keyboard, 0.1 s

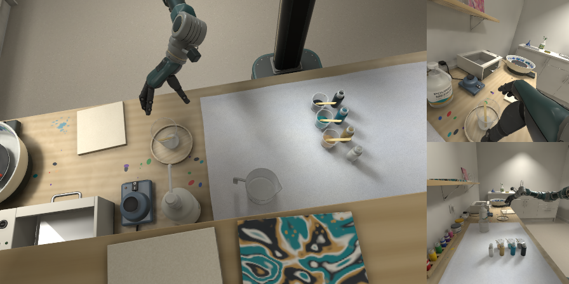R -220 729 421, 1 89 -45, -93 -16 -32, 96, tips 16 -12 123, 21 106 124, 4 106 125, -13 106 122, -27 101 104. Camera 930, -11 92 38, 99 11 0

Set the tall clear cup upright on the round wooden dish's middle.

esc
